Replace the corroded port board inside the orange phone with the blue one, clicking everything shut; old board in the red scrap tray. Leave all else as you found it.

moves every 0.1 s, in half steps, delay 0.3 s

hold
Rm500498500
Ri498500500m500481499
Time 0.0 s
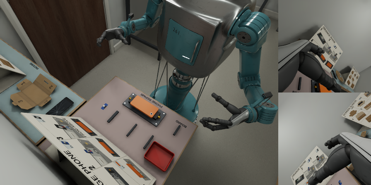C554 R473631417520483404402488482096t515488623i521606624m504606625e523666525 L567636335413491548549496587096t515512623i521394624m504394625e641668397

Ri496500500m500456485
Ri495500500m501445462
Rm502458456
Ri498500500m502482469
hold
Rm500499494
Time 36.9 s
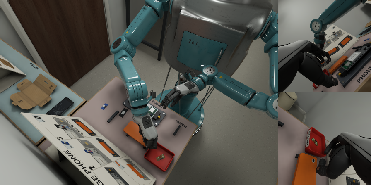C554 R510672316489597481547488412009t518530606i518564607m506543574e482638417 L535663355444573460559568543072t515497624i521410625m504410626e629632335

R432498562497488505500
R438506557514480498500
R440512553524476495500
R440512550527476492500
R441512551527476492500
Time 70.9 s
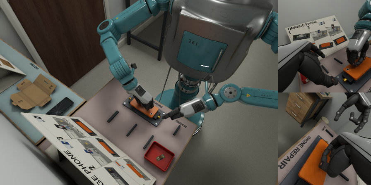C554 R509675359504600497580495440000t517540606i519552608m507544568e466633440 L535655340446582519572533561047t515496625i515411625m506456574e648610328

R497524505t501505497i501495497
R497532505t502515491i503486491
R495536507t504523483i505478483m500500498
R494536508t505524483m500500497
Ri505477483
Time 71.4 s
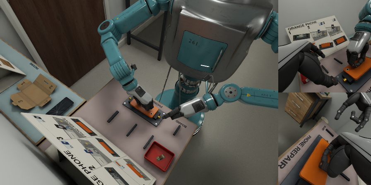C554 R509676359504600496580494440000t517541605i519552606m507544568e466634441 L535655340446582519572533561047t515496625i515411625m506456574e648610328

Rm500500497
R495536510m500501498
Rm500501498
hold
R495532510
R497520505t503514492i503487492m500500502
R497508503t499494503i498509502m500499507
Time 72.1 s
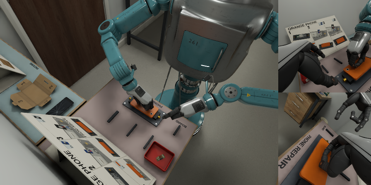C554 R509677359505600495580493440000t518542604i520552605m507545563e466635441 L535655340446582519572533562047t515496625i515411625m506456574e648610328

R498496501t497477505i496525504m500499509
R498484501t497473505i496527504m500500505
R494470505497502503500t498474503i497521502m499500502
R482458513491506502500t500486499i499508499m499500503
R462454523484512503500t501496499i500502500
R443454529479518503500t500501500
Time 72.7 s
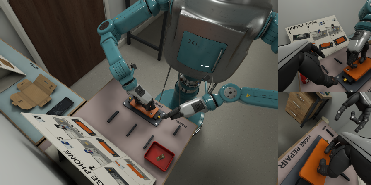C554 R509675359504600497580495440018t515525609i516572609m507544571e466634441 L535655340446582520572533562047t515496625i515411625m506456574e648610328

R426458531476522503500t500502500
R417464530473522502500
R413466531473524502500
R414468530473524502500
R423470528476520503500
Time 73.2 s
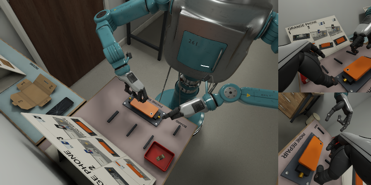C554 R499665364500599484574489433033t515514608i516580609m506544574e460628456 L535655340446582520572533561047t515496625i515411625m506456574e648610328

R435476523479518503500
R451484517486514502500
R468490512490510501500
R484494506
hold
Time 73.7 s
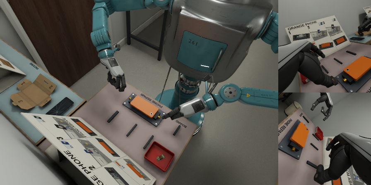C554 R476655371492592461558472424032t516514608i516580609m506544574e459616478 L535655340446582520572533562047t515496625i515411625m506456574e648610328

hold
hold
hold
hold
hold
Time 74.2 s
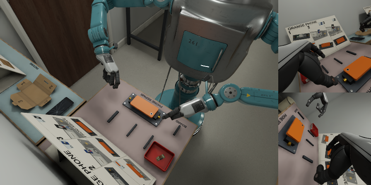C554 R471653372490590457555469422032t516514608i516580609m506544574e459613482 L535655340446582520572533562047t515496625i515411625m506456574e648610328

hold
hold
hold
hold
hold
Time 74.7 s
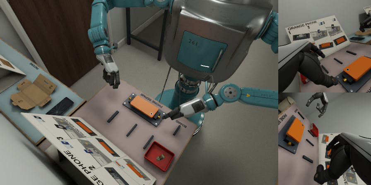C554 R471654373490590457555469422032t516514608i516580609m506544574e459613482 L535655340446582519572533562047t515496625i515411625m506456574e648610328

done
